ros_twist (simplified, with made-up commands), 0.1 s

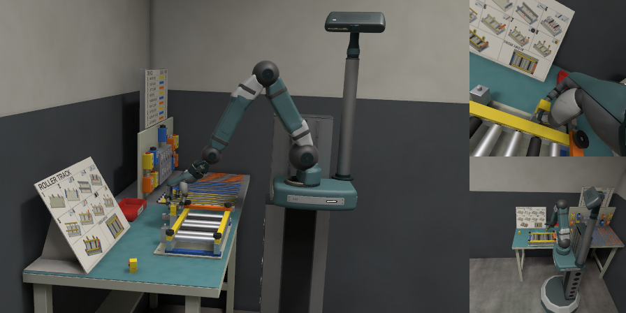R 172 -471 93, 29 -6 -95, -20 -98 0, 11, tips 17 28 124, 16 63 125, 7 45 63. Base. Camera 1887 -149 628, -98 -6 -19, -7 100 4

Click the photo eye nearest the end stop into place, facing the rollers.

twist: {linear: {x: 0.000, y: 0.000, z: 0.020}, angular: {x: 0.00, y: 0.00, z: 0.00}}
gripper: {position: 0.000}
thumb: {thumb_x: 0.000, thumb_y: 0.000, thumb_z: 0.000}
index: {index_x: 0.000, index_y: 0.000, index_z: 0.000}
middle: {middle_x: 0.000, middle_y: 0.000, middle_z: 0.000}
cmd_vel: {linear: {x: 0.000, y: 0.000}, angular: {z: 0.00}}
